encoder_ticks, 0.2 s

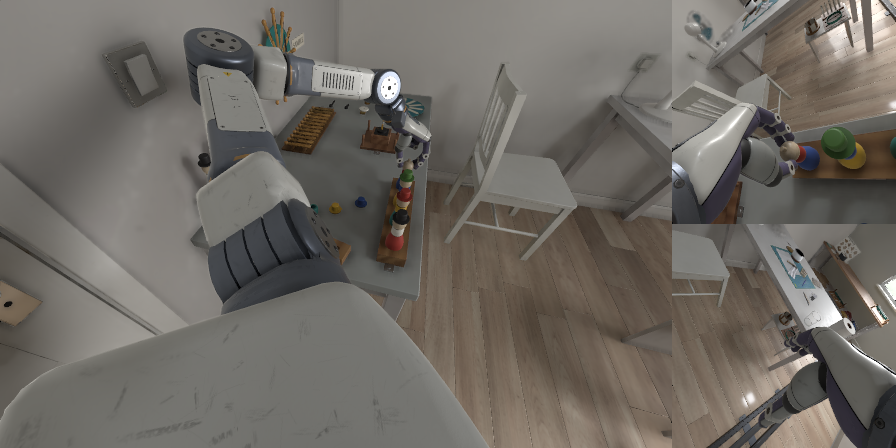R joints 111 4 -83 69 -107 90 -116, 621 66 1112, 0 0 -100, 100 0 0, 96, tips 15 -12 123, 21 106 124, 4 106 125, -13 107 122, -28 104 102. L joints 26 104 -40 95 117 -41 -25, 462 563 898, 0 0 -100, -98 22 0, 24, tips 13 -25 124, 26 -64 125, 8 -64 125, -10 -43 56, -22 -42 51. Torso joints 597. Base. Head 71 48. Camera 76 74 1307, 22 63 -75, 94 -33 0
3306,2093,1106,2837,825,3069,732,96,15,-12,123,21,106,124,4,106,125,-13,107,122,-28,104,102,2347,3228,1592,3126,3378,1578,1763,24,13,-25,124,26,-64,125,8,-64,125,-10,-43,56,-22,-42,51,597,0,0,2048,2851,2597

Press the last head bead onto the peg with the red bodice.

3307,2095,1107,2840,826,3070,733,96,15,-12,123,21,106,124,4,106,125,-13,107,122,-28,104,102,2367,3237,1601,3123,3401,1542,1732,31,13,-21,124,26,-70,125,8,-71,124,-11,-42,57,-21,-41,51,598,0,0,2048,2851,2597
